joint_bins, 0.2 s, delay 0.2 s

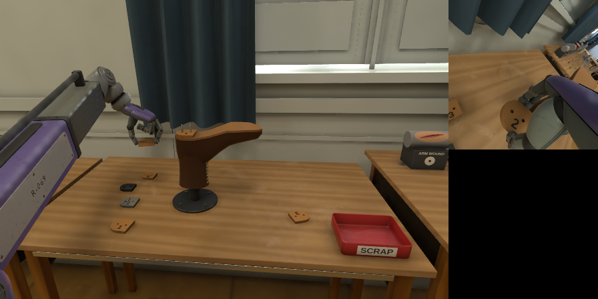R joints -12 103 194 -35 -92 70, 754 51 191, -1 0 -100, 46 -89 -1, 50, tips 16 14 122, 23 82 123, 7 77 123, -8 28 64, -17 31 56. Torso joints 483. Camera -115 -392 513, 91 19 -36, 19 -98 -2

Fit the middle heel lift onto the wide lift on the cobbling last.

140 140 119 154 143 71 98 128 128 128 128 128 128 128 128 128 128 128 128 128 128 128 128
